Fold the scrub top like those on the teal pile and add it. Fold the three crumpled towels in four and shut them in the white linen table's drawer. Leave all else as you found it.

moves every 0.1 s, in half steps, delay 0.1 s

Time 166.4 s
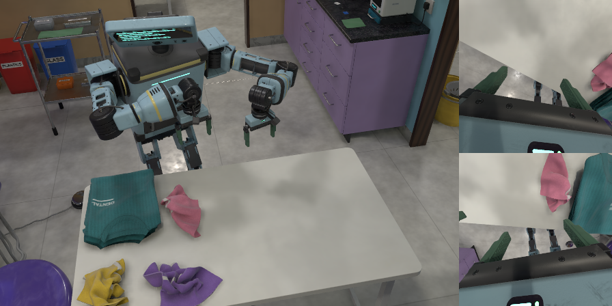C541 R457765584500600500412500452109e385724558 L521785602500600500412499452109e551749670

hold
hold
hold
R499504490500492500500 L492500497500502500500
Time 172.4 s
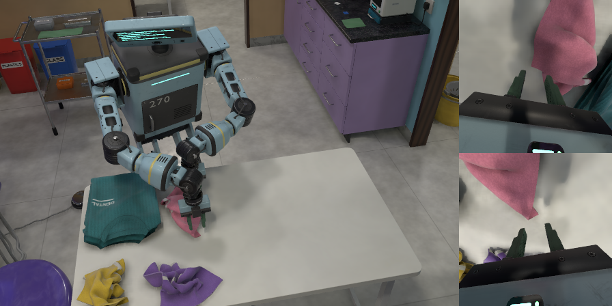C541 R459826524502599490596501529040e388754559 L452825570500600500401501483039e503767627

R501550510506480502500 L499550492
R501548510504482502500 L501548492
R501540508504484502500 L501538492
R502528504502488502500 L500526494
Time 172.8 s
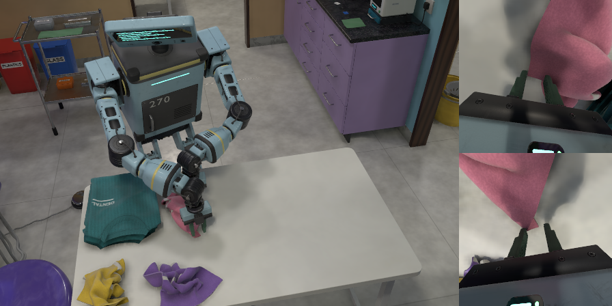C541 R459836526501600494591502542035e391760562 L452836568500600500401501483035e500772627

R500514502 L500514498
hold
R500504500502500500500
hold
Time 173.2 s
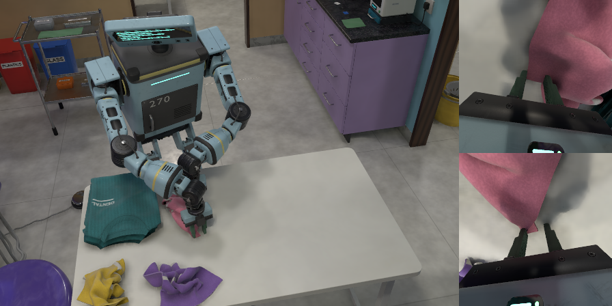C541 R459838526500600494589502546035e392762563 L452838567500600500401500483034e498773627

hold
R500504500 L500508500
R500506500 L500510500
hold
R500506500
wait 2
R498506498500500500495 L500508500500500500494
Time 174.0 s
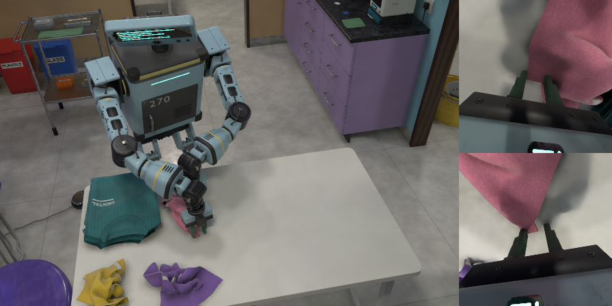C541 R459838526500600495589502546035e393762563 L452838567500600500401500483034e498773627

R498506498500500498490 L498508500500500500490
R496506498 L496508500
R498506500500500500495 L496508500500498498494
R496506498 L496508500
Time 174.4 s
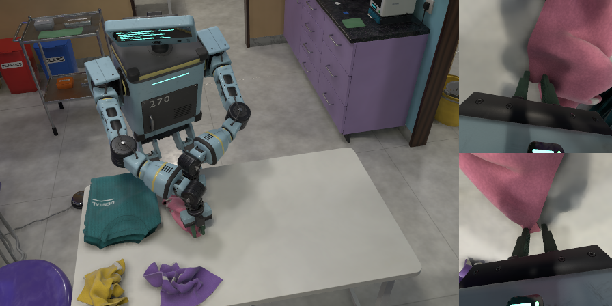C541 R458838526501600495589502546025e392762563 L451838567499600500401499483024e498773628

R498506498500500500493 L498506500500500498496
R496506498 L496506498
R496506498502500498495 L496506498502500498495
R494506498 L496506500
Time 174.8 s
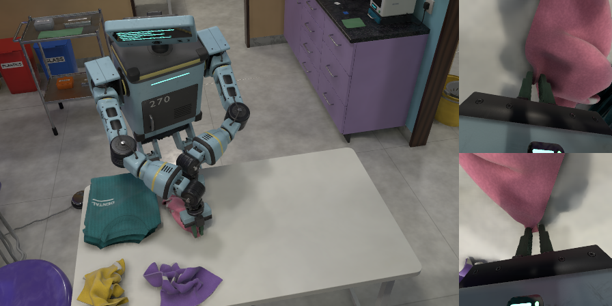C541 R458838526500600494589502546012e392762563 L450838567499600499401499483009e497773627

R494506498500502500495 L498506500500500498497
R494506498 L496506500
R494506498500500500495 L496506500
L494506500
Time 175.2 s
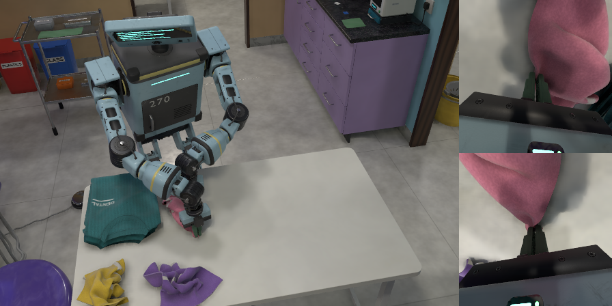C541 R457838526501600495589502546003e391762562 L449838567500600500401500483005e496773627

R494506498 L494504500
L496504500500500500490
hold
L498506500
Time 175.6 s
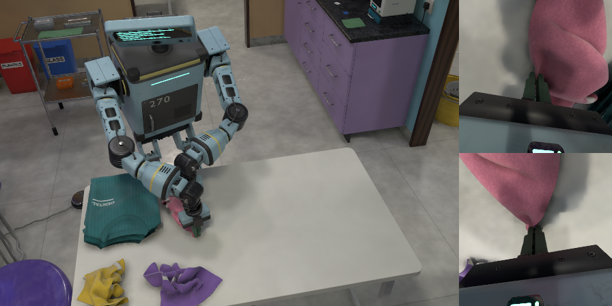C541 R457838525501600495589501546003e390762562 L449838567500600500401500483004e495773626

hold
R496504498500502502500 L498504500
R498496498500508500500 L500496502e506492496
R500486498500516500500 L502484502
R500470500500526498500 L504470504
R504456500500534498500e493472491 L506458504
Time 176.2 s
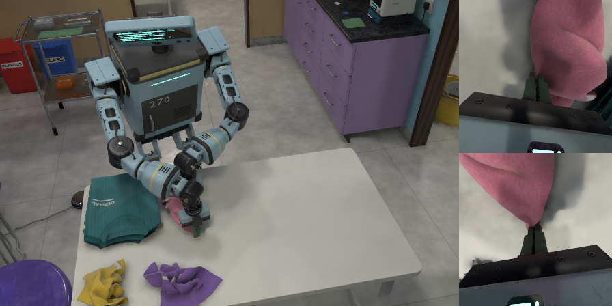C541 R457836525500600495592502538003e390761562 L449836567500600500401500483004e497772626

R504454500500538498500e495470492 L505456506
R504456500500538498500e495476494 L506456504
R502464500500536498500e492482495 L508464505502502500500
R502468500500536498500 L510470505502504500500
